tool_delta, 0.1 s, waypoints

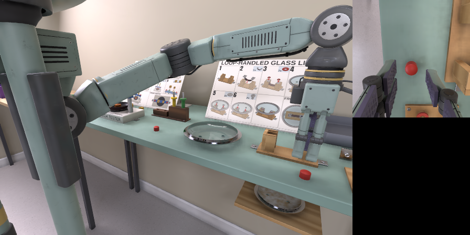R 293 197 373, -1 100 1, 56 0 83, 38. Base. Camera 274, 0 31 95, 100 2 0

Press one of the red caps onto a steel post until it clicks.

R490500522500498500500 B500500500
